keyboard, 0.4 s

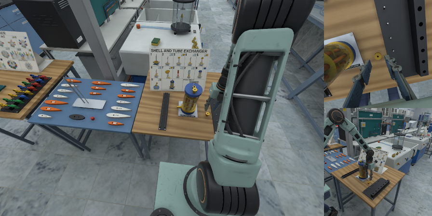R 304 615 445, 0 100 0, 99 0 -11, 42. Base. Camera 705, 0 81 59, 100 0 0

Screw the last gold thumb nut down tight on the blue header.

> f24
